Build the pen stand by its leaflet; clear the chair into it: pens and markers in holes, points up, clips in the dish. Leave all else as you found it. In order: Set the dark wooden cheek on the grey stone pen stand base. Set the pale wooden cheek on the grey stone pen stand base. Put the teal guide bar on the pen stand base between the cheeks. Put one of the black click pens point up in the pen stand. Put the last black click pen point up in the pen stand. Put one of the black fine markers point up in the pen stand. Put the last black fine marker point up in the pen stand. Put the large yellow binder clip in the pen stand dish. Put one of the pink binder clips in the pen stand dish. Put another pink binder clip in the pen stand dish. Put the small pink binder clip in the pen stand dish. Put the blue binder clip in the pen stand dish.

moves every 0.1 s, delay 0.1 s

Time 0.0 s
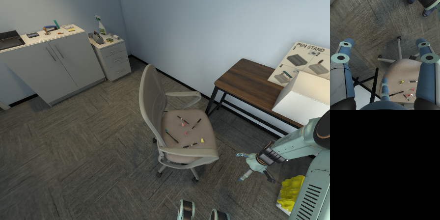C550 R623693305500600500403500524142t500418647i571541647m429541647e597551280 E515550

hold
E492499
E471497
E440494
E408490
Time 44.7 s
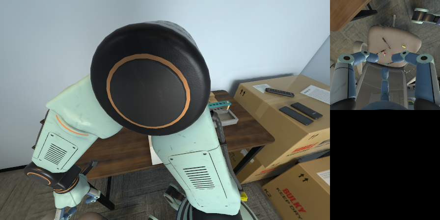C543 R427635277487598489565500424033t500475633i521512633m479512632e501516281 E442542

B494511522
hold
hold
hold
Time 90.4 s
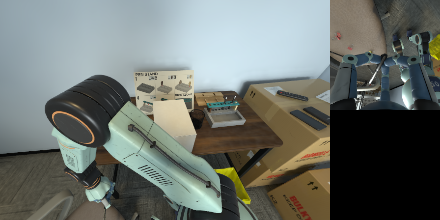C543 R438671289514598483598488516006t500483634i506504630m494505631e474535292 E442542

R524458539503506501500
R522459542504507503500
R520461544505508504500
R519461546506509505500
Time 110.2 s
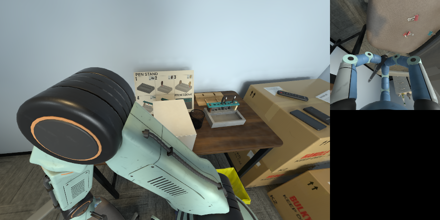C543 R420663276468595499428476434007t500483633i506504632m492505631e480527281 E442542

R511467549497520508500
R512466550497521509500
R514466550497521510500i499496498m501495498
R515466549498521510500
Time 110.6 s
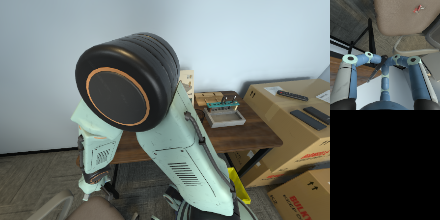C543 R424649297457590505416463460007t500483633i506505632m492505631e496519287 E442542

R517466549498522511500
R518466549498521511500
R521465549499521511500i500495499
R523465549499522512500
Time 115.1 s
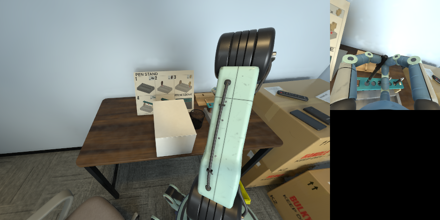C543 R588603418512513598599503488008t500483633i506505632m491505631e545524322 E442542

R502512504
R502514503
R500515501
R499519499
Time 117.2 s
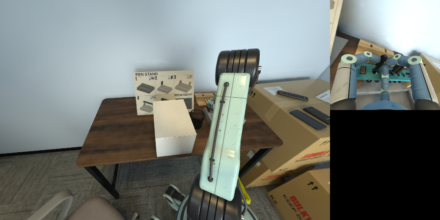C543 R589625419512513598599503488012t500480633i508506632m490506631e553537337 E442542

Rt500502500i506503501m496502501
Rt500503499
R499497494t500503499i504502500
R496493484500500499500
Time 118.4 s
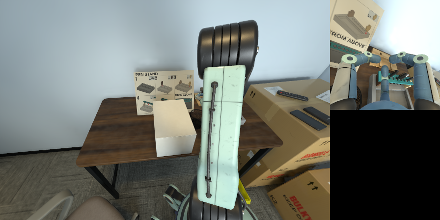C543 R561607410509518598599492493021t500481633i516509632m484509633e531520315 E442542

R441478493497496499500
R442479491497495500500
R440480489497495502500
R441482486497495504500
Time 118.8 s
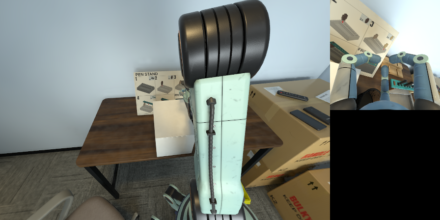C543 R535597407503522598599489499021t500481633i516509632m484509633e520513297 E442542

R442485484496494506500
R441488481495493507500
R442493479494493507500
R442497477493493508500
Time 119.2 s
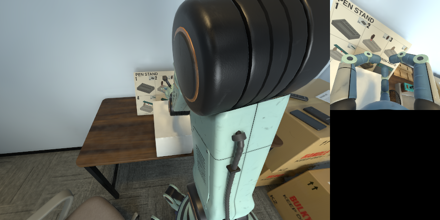C543 R509591399494527596600497507021t500481633i516509632m484509633e520510281 E442542

R444503475491492508500
R445509473490492508500
R449515471489492507500
R452520469488491505500
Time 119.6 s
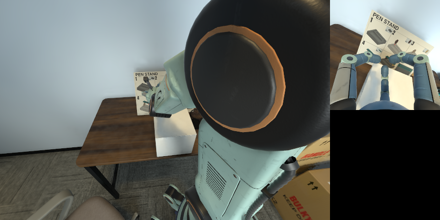C543 R485592388481537591598510517021t500481633i516509632m484509633e524509274 E442542

R455525466488491504500
R458530463487492503500
R463533461487492501500
R468534461487492500500
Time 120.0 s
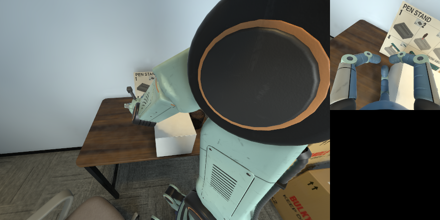C543 R465603372468551580595520525021t500481633i516509632m484509633e524509276 E442542

R471535460488493499500
R474537457488493497500
R477538456488493496500
R480539455488492496500
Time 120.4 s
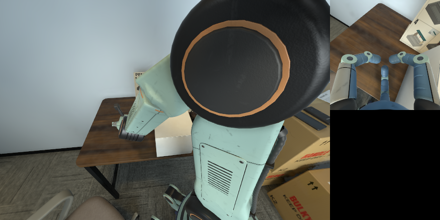C543 R450620351461566564592523532021t500481633i516509632m484509633e518511282 E442542

R483539454488492495500
R485539453488493494500
R487539452489493493500
R489539451490492492500
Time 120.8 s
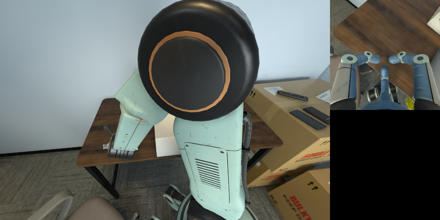C543 R444635333461577550590522537021t500481633i516509632m484509633e511513285 E442542

R491538451491492492500
R493537451491492492500
R494537451491492492500
R495537450492492491500
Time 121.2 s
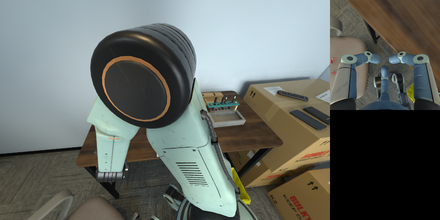C543 R440651311466587535588517544021t500481633i516509632m484509633e497518286 E442542

R495537450492492491500
R496537449492491492500
R496537449493491493500
R497537449494492493500
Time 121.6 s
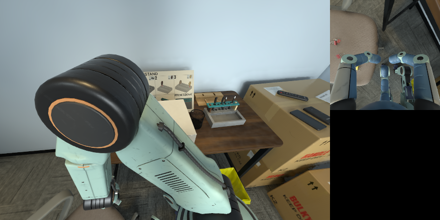C543 R438667288474594522584511553021t500481633i516509632m484509633e482526281 E442542

R498537451494492493500
R499539451494492493500
R501540451495492493500
R503541453495493494500
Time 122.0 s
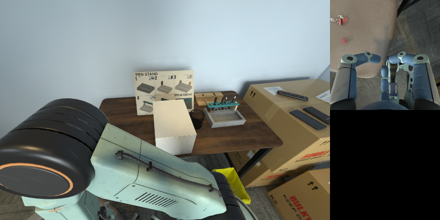C543 R438684266483598511578507562021t500481633i516509632m484509633e467539271 E442542

R504540458496493495500
R504539463496494496500
R504535470497496497500
R504532477497496497500
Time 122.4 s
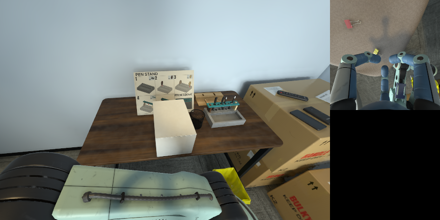C543 R440702247490599505572504570021t500481633i516509632m484509633e456554259 E442542

R503527484
R502521491
R502515495499499500500
R500508498
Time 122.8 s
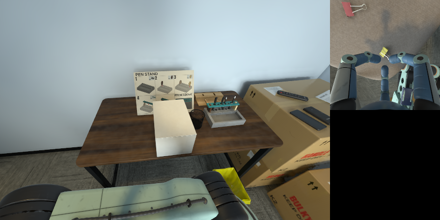C543 R442714239493600502569503572021t500481633i516509632m484509633e451566253 E442542

R500504500
hold
hold
hold
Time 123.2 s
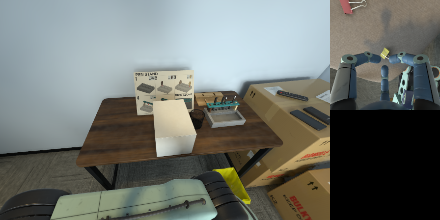C543 R443716239493600502568504573021t500481633i516509632m484509633e450568252 E442542

R500509500500502500500t500489500i510506500m490506500
R499518500500503500500t500488500i511506500m489507500
R499520500500503500500
R500517500500502500500
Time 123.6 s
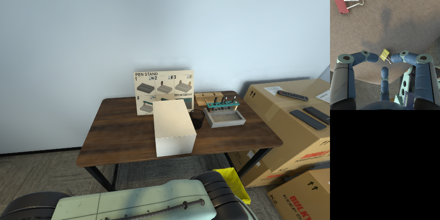C543 R442720239493600502570504571037t500473633i523513632m477513633e449572252 E442542

R500514499
R500512499
R500509500
R499505500
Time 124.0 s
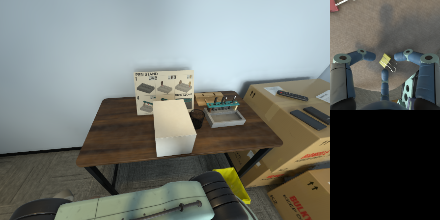C543 R443727239493600502571503570046t500469633i527515632m473516633e447578251 E442542

hold
hold
Rt500503500i496498500m504498501
hold
Rt500504500i496498500m504498500
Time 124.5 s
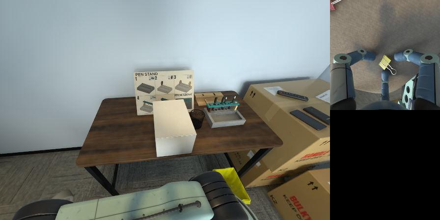C543 R442728239493600502572503570045t500470633i526515632m474516632e447579251 E442542

Rt500506500i496498500m504497500
Ri496498500m504497500
R500501500t500504500i496498500
Rt500503500i496498500m504498501
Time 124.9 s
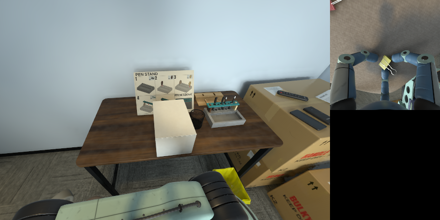C543 R442728239493600502571503570033t500476633i521512632m479512632e447579251 E442542

Rt500503500i496498500m504498501
Rt500503500i496497500
Rt500504499i496497500m504498500
Rt500504499i496497500m504498500
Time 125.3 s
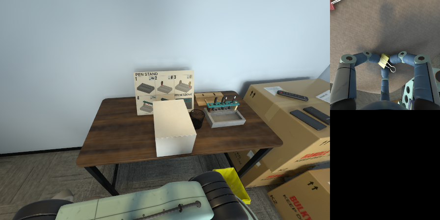C543 R442728239493600502571503570024t500480633i517510632m483510632e447580251 E442542

Rt500499500i501500500
Rt500501499i497498498m501499499
Rt500504497i494497496m504498497
hold
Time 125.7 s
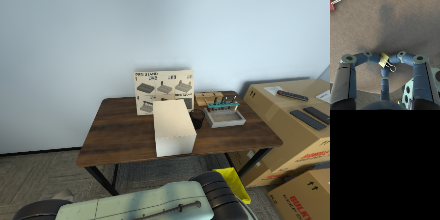C543 R442728239493600502571503570021t500480633i516509633m485509632e447580251 E442542

Ri495496496
hold
hold
R500490500
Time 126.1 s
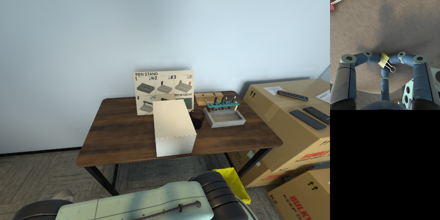C543 R442728239493600502571504570021t500480633i515510633m485508632e447580251 E442542

R500479501
R500469505498500499500
R503462510496499497500
R509456520491497495500
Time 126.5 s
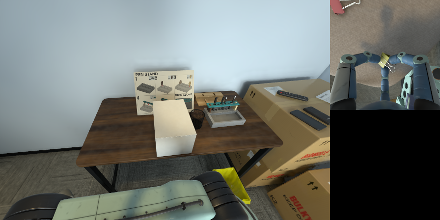C543 R442720240494600501572504570021t500480633i515510633m485508632e449572253 E442542

R516453529487495493500i495494496m504498498
R523457534485494493500t500505497i494493496
R527460533483493494500t500502499i498499499m501498499
R531459532482493495500t500503499i498501500m501498500
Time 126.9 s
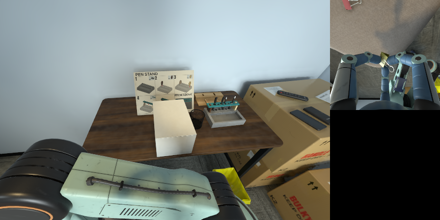C543 R448700250502599484567510573015t500482632i513506630m488508630e456553271 E442542

R533457532483493496500i498501500
R534457530484493497500i498500500m502498500
R534456529485493498500t500503499m503497499
R534455528486493499500t500503499i497498499
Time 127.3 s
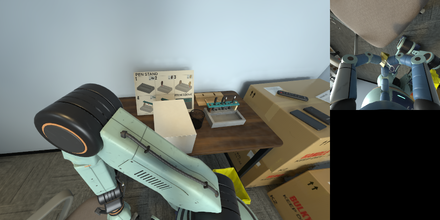C543 R461681263509591461560526575014t500483632i511507631m488507631e470538290 E442542

R534454528488493500500
R534455528490493501500
R534456528492493502500
R535455529494493503500
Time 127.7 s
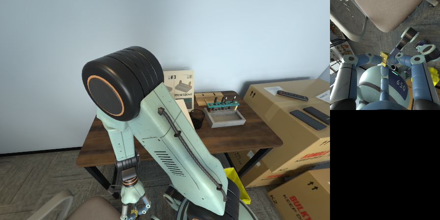C543 R476661275512583446552541575012t500484632i511507631m489506631e489525298 E442542

R534456529496492503500
R536456530498492503500
R537457530499493502500t500503499i497497499m503499499
R539458529501494501500
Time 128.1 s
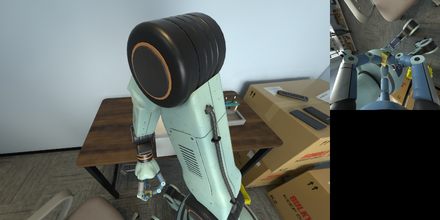C543 R490642287512581443542548577012t500484632i511507631m488506631e509515292 E442542

R541460529503495501500
R542461528504496500500
R542462528505497498500
R543465529506498497500
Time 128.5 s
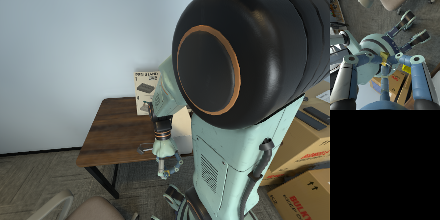C543 R508624300513583446535547581012t500485632i511507632m489506632e521510277 E442542

R546466531506499496500
R546470533505501496500
R547475536505503497500
R547482539506504498500
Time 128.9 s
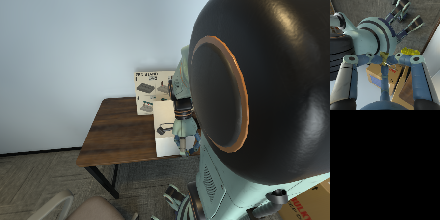C543 R527610313514587454536539585011t500485632i511507632m489506632e521509269 E442542

R548489542507505499500
R547496545507506501500
R546502545508506502500
R545508545510506502500
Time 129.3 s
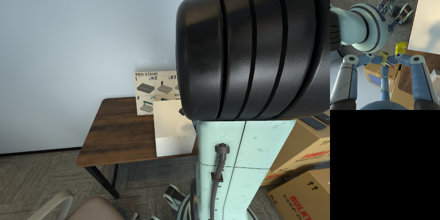C543 R546604331509592461543532585011t500485632i511506632m489506632e519510280 E442542

R545512546511507503500
R544515546512507504500i496499497m503499497
R543517546513507504500
R543518545514508503500
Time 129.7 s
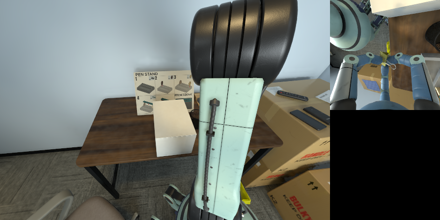C543 R565609351500597474550523584011t500485632i511506632m489506631e527513298 E442542

R543519544515508503500
R544520544516509502500
R545521543516509502500
R545521540516510501500
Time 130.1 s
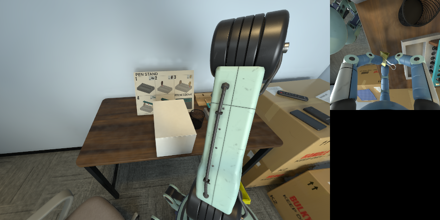C543 R582617371492600494559509580011t500485632i511507632m489506631e540518312 E442542

R546523539516511500500
R546524536515510500500
R544525533514510500500
R538525528513510499500
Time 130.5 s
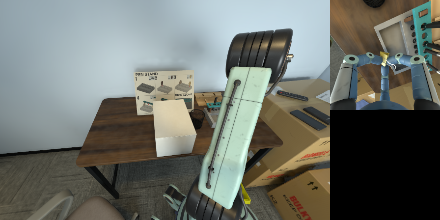C543 R603627390490598519571493570011t500485632i511507632m489506631e557527323 E442542

R532525523510509498500
R524524518507506498500
R515522513505504499500
R509518508504503499500
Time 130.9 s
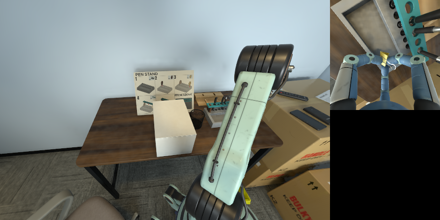C543 R614636399494595531578485561011t500485632i511507632m489506631e564533328 E442542

R504512504
R501506502t500501500m503499499
hold
hold
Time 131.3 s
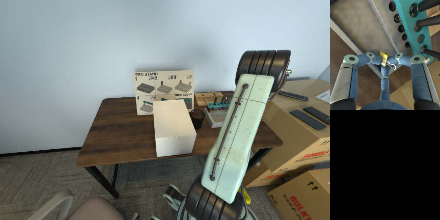C543 R617642401495594534579483559011t500485632i511507632m489506631e566536330 E442542

hold
R500507502
R500514503
R500515503
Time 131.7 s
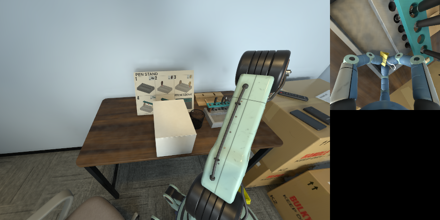C543 R617643402495594534579483559011t500485632i511507632m489506631e567536331 E442542

R500512502
R500509501
R500506500
hold
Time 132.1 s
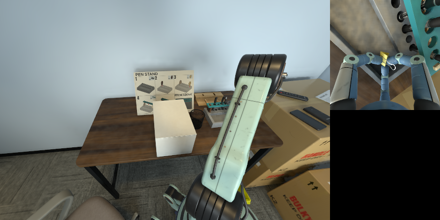C543 R617648403495594534579483559011t500485632i511507632m489506631e568539333 E442542

hold
hold
Ri498499499m502499499
Rt500501500i499500500m501500500
Rt500498500i502501500m498501500
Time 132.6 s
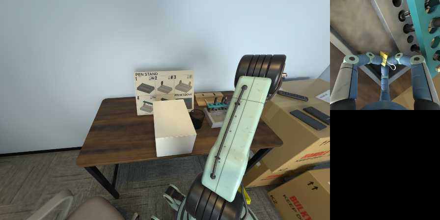C543 R616649403495594534579483559011t500485632i511507632m489506631e568539333 E442542

Rt500495500i504502500m496502500
Rt500489500i511506500m490506500
Rt500486500i515509500m488507500
Rt500491500i515509500m490506501
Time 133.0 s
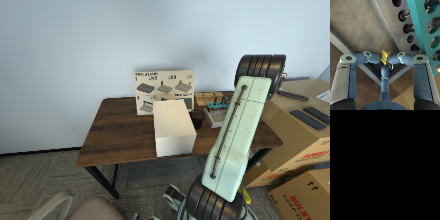C543 R616649403495594534579483559026t500478632i517510632m483510632e568539333 E442542

Ri508504500
Ri501500501
Ri498498501
R500495499
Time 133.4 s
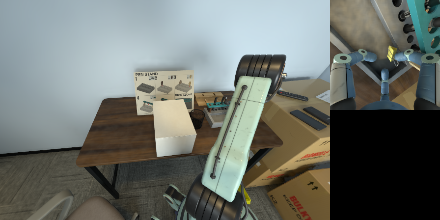C543 R616649403495594534579483559043t500471632i527516632m475514632e568539333 E442542

R500488499
R500482498i499500500
R501479497
R500481496
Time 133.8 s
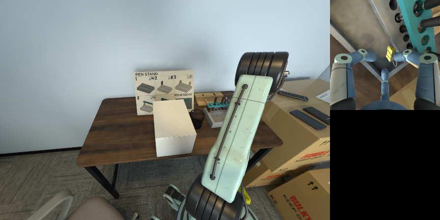C543 R617643402495594534579482559042t500471632i525515633m475514632e567537331 E442542

R500488498
R500494500
hold
hold
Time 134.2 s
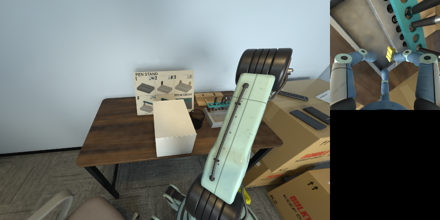C543 R617638401495594534579483559042t500471632i525515633m475514632e566534329 E442542

hold
R500500500
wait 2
R500503495494500499500
R499506490489500499500
R499507489487500499500
R500507489488500498500
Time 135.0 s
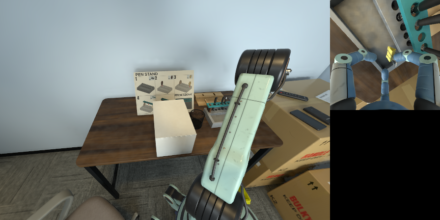C543 R617640399496596526579487560042t500471632i525515633m475514632e565535330 E442542

R500507491490500498500
R500506493492500499500
R500507496
R500507499498500500500
